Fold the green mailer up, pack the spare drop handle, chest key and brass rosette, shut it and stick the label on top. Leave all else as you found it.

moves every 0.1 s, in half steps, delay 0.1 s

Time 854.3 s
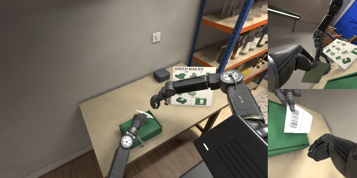C543 R519689402510599496407510534000t513535603i517546605m503546604r489549602l477550592e602615375 L500677376546550573473586457000t513465604i514456605m505462553r491464547l482465543e454685264

Ri500502501
R501496496
hold
hold
R501496498
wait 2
L499512487500506500500
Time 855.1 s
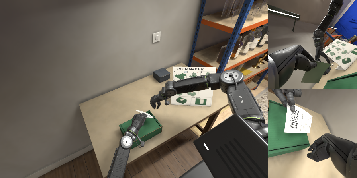C543 R519689402510599496407510534005t513530605i517548605m503548605r489549602l477550592e603615374 L500677376546550573473586457000t513465604i514456605m505462553r491464547l482465543e454685264

L496528477500512500500
L492536471500514500500
R498496495 L489536472500512500500
R477500482 L488536476500508500500
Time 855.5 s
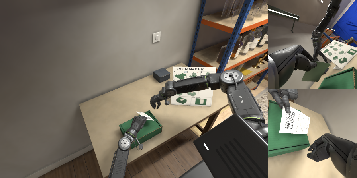C543 R519689402510599496407510534005t513530605i517548605m503548605r489549602l477550592e603615374 L499682372550551570471586459000t513465604i514456605m505462553r491464547l482465543e459689260

R455506466 L487536478
R438510455501500498500 L486536480497502503500
R431512450499500497500 L486534480494500504500
R431510450 L488534482492500505500
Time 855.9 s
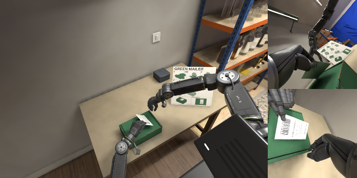C543 R513690398510599496407511534005t513530605i517548605m503548605r489549602l477550592e597615375 L498688369552551568469586459000t513465604i514456605m505462553r491464547l482465543e461690258

R431510450499500497500e427504500 L489532483492500505500
R433510451e426504497 L494522489494500504500
R434512453e425506495 L498510493497500503500
R445514460501502498500e438510493
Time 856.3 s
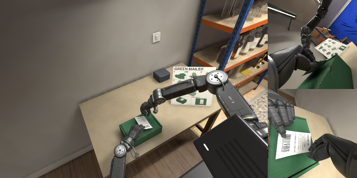C543 R500693390512599496407513534005t513530605i517548605m503548605r489549602l477550592e585615375 L495694367550556566467583456000t513465604i514456605m505462553r491464547l482465543e460690255

R459518467
R478522479500500500500
R492524488
R500518494
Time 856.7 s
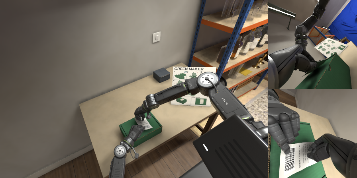C543 R492696384513599496407514535005t513530605i517548605m503548605r489549602l477550592e576617375 L495694366550556566466583455000t513465604i514456605m505462553r491464547l482465543e460690255

hold
hold
hold
hold
hold
